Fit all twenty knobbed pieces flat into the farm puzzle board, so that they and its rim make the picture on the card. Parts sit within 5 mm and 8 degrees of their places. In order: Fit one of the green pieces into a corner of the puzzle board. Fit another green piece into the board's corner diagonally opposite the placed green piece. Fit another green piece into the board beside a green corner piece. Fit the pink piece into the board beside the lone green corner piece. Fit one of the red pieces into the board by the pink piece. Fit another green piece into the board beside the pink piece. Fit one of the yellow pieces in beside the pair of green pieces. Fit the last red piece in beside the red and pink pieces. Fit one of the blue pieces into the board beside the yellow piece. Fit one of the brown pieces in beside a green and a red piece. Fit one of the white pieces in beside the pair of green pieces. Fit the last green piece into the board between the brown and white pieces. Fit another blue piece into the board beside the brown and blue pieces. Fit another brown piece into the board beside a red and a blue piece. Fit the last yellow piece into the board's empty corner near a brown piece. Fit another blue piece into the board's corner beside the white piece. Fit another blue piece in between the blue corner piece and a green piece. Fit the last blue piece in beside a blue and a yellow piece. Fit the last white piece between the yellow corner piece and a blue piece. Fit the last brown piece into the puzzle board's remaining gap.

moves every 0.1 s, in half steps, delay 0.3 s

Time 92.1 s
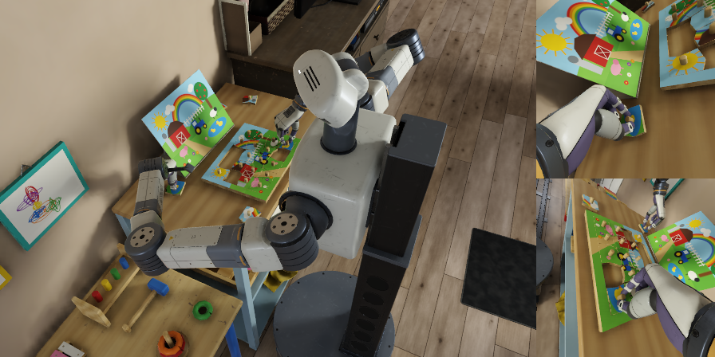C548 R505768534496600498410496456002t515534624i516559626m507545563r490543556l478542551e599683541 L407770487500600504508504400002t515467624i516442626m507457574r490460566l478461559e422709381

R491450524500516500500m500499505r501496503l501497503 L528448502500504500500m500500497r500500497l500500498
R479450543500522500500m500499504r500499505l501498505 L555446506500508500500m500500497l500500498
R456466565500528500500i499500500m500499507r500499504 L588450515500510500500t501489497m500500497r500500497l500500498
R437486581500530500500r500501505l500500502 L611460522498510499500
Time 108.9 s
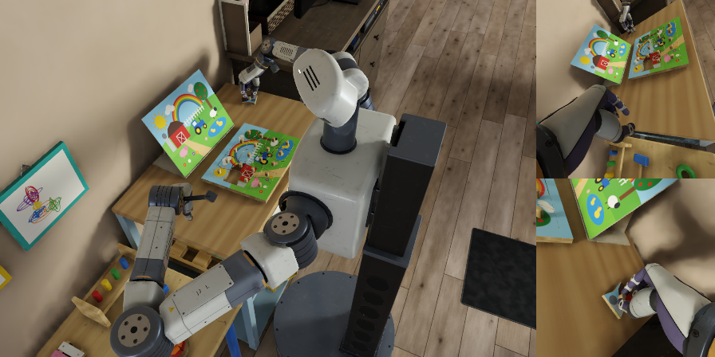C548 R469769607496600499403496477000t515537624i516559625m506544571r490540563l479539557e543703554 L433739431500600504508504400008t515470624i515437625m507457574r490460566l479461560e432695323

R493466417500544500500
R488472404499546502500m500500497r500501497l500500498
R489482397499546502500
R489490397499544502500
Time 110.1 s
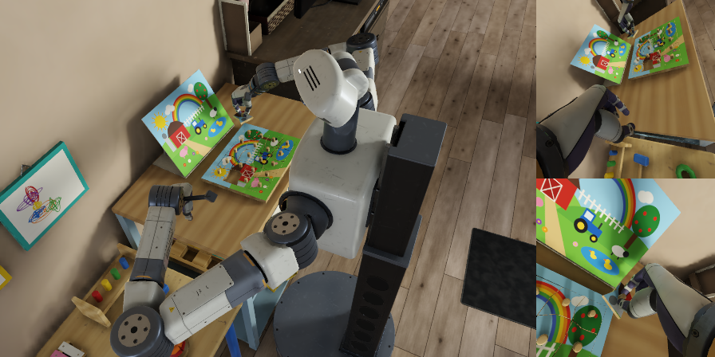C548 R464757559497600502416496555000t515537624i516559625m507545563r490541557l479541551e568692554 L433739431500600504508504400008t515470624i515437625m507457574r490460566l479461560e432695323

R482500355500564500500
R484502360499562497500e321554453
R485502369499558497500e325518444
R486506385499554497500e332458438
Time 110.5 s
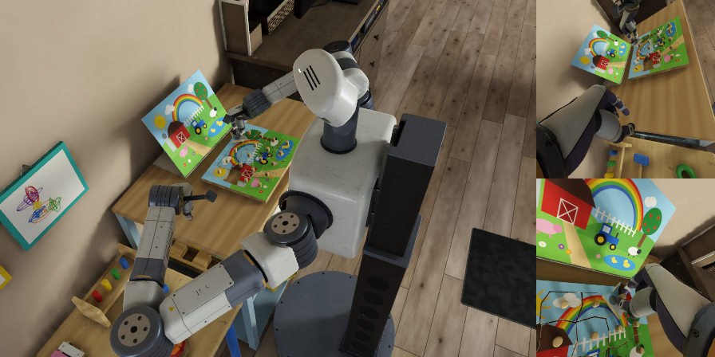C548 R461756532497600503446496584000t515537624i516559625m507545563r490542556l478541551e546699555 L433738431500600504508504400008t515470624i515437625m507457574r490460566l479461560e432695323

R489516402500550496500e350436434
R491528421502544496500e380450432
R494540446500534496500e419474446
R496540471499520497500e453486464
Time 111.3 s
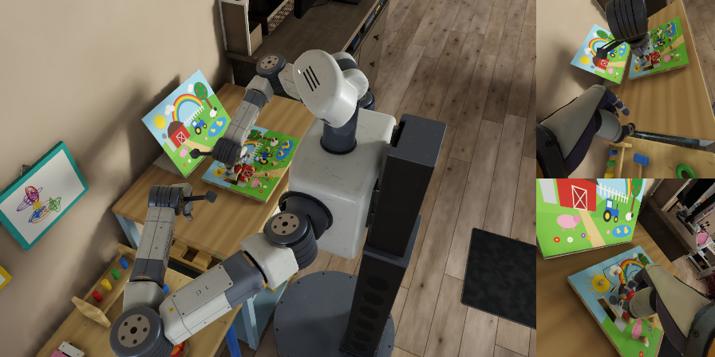C548 R457763495500600504505496600000t515537624i516559625m507545563r490542556l478541551e496696535 L433739431500600504508504400008t515470624i515437625m507457574r490460566l479461560e432695323

hold
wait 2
R499504497501498498500e494496495
R498508495501496498500e490490493
R497514496500496500500e490486493
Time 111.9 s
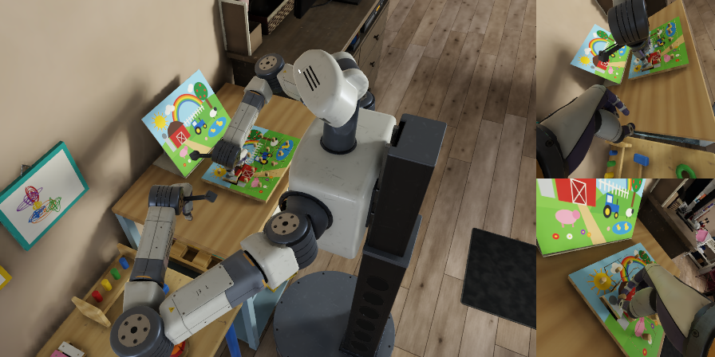C548 R457765494500600504506496600000t515537624i516559625m507545563r490542556l478541551e495696535 L433739431500600504508504400008t515470624i515437625m507457574r490460566l479461560e432695323

R498516499e492486494
R500514500
R500510500t500507498i501493498r500501500
R500508500t500502499i500498499
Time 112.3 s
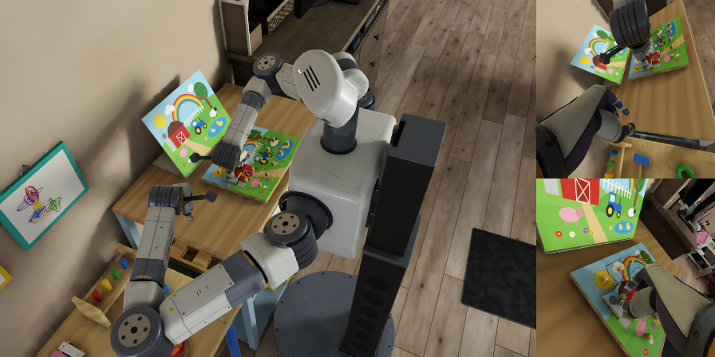C548 R457766494500600504504496600000t515537624i516559625m507545563r490542556l478541551e494694534 L433739431500600504508504400008t515470624i515437625m507457574r490460566l479461560e432695323

Rt500499500i500501500r500499500
Rt500497500i500503500r500499500
R500498500t500497500i500503500
R500482500500492500500e499476502
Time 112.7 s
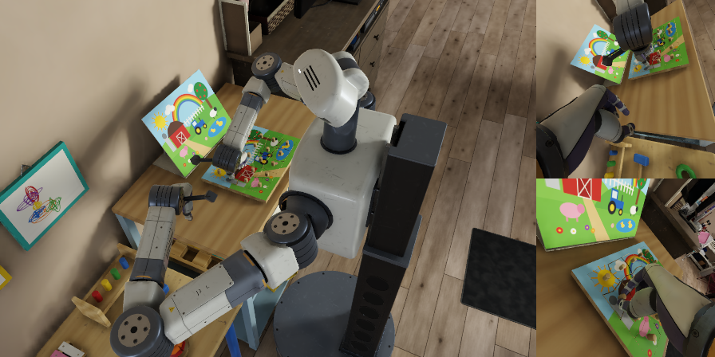C548 R457768494500600504504496600001t515536624i516560625m507545563r490543556l478541551e493694533 L433739431500600504508504400008t515470624i515437625m507457574r490460566l479461560e432695323

R502464505500482500500t500497500m500500502r500499502l500499503e502446505
R508448519500468500500t500497500m500499507r500499506e524430525 Le499496502
R518448537500454500500m500499505r500499505l501498506e555434544
R530464563500442500500m500497505e595448567
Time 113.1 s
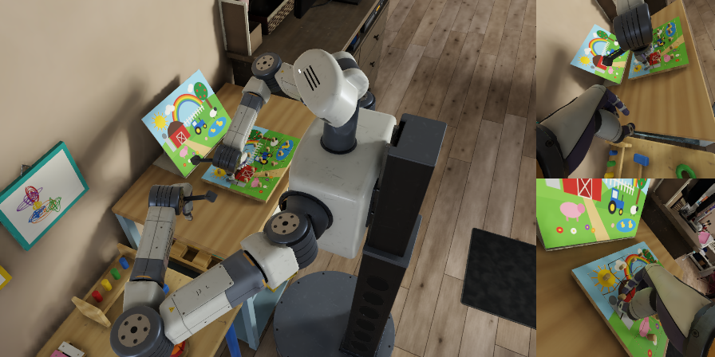C548 R457768494500600504503496600005t515533624i516563625m507545563r490542556l478541551e493693533 L433739431500600504508504400008t515470624i515437625m507457574r490460566l479461560e432695323

R538486580500436500500m499500505r500500502l500500503e631472579
R544496594500434500500m499500505r500500502l500500503
R546500595500434500500r500500502l500500502e694504572
R547498597500432500500m500500502r500500502e724520555
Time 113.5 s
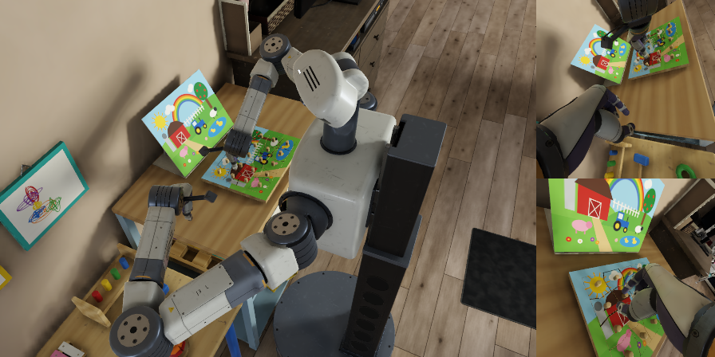C548 R460759500499600504475496597008t515530624i516563625m507543568r490540561l479539556e503681541 L433738431500600504508504400008t515470624i515437625m507457574r490460566l479461560e432695323

R549500598500430500500r500500502l500500501e736540525
R548500600500432500500r500500502
R548500600500434500500m500501501
R543500591499438502500
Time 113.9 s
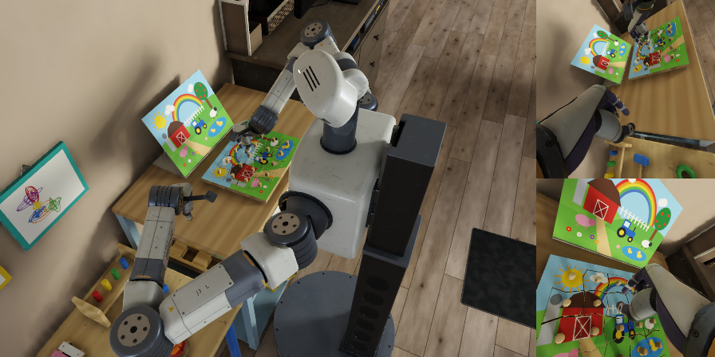C548 R469758521498600503431497572008t515530624i516563625m506543573r490540564l479539559e550682556 L433738431500600504508504400008t515470624i515437625m507457574r490460566l479461560e432695323

R539500585499442502500
R534500578499448502500
R531500574500450500500e552506478
R531500570500452500500e533500487
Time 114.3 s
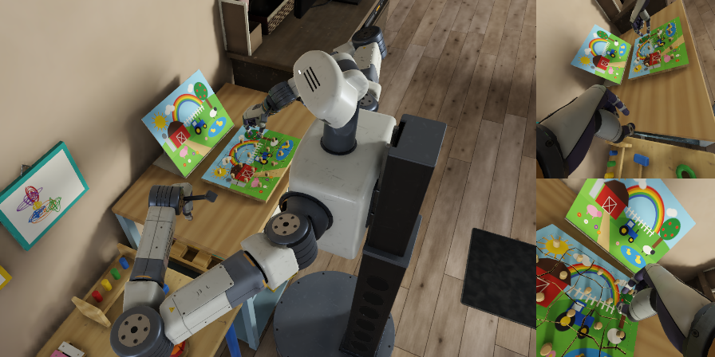C548 R478758538497600501407497537008t515530624i516563625m506544574r490540566l478539560e582688550 L433738431500600504508504400008t515470624i515437625m507457574r490460566l479461560e432695323

R532500568500454500500e517498492
R532500568500454500500
R531500570500452500500
R534500578500444500500
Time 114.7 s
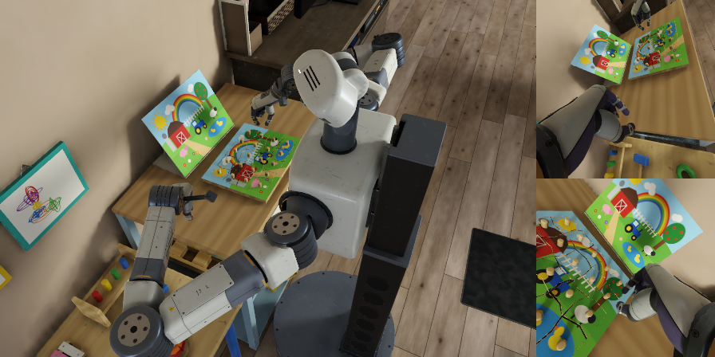C548 R484758551497600500400497509008t515530624i516563625m506544574r490540566l478539560e589689547 L433738431500600504508504400008t515470624i515437625m507457574r490460566l479461560e432695323

R539500587499438502500
R543498596499432502500
R544496598499430502500
R542492593500432500500
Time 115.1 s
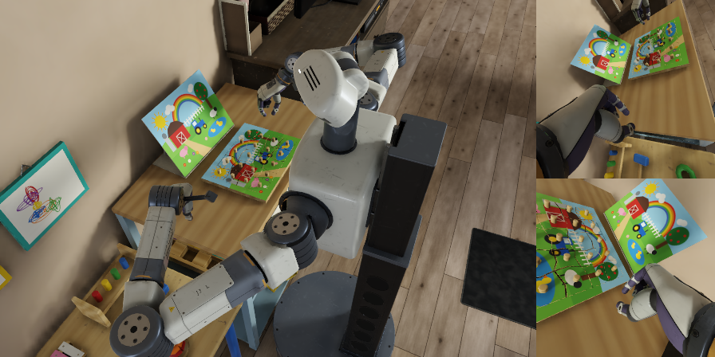C548 R490758565497600499403497477008t515530624i516563625m506544574r490540566l478539560e588688547 L433739431500600504508504400008t515470624i515437625m507457574r490460566l479461560e432695323

R538490584500438500500
R528490566501450498500
R520494547501462498500
R512498526501478498500
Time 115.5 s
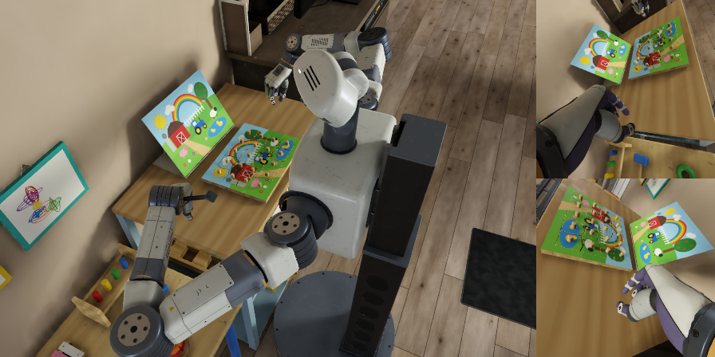C548 R498758583496600497422495438008t515530624i516563625m506544574r490540566l478539560e575686553 L433739431500600504508504400008t515470624i515437625m507457574r490460566l479461560e432695323

R506500512501490498500
hold
hold
hold
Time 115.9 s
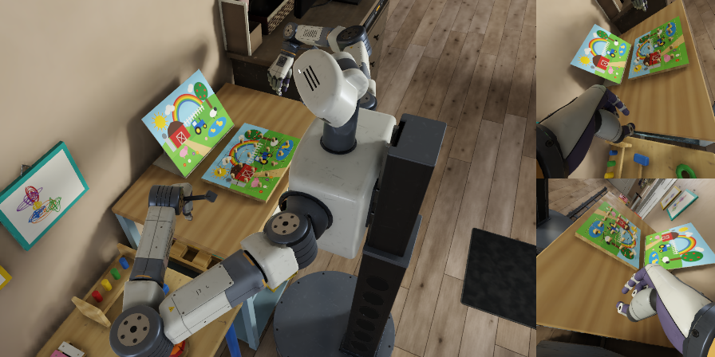C548 R503756594497600496441495419008t515530624i516563625m506544574r490540566l478539560e561686555 L433739431500600504508504400008t515470624i515437625m507457574r490460566l479461560e432695323

hold
hold
hold
hold
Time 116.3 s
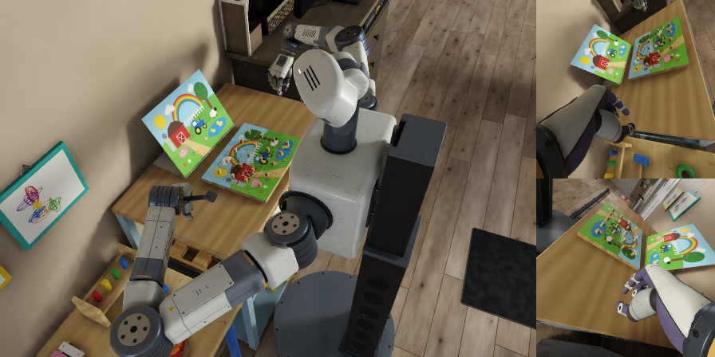C548 R503756594497600497442496419008t515530624i516563625m506544574r490540566l478539560e560687556 L433739431500600504508504400008t515470624i515437625m507457574r490460566l479461560e432695323

hold
hold
hold
hold
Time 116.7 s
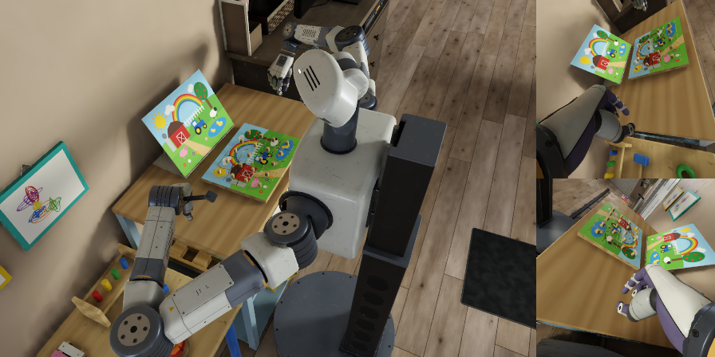C548 R503756594498600497442496419008t515530624i516563625m506544574r490540566l478539560e560687556 L433739431500600504508504400008t515470624i515437625m507457574r490460566l479461560e432695323

done
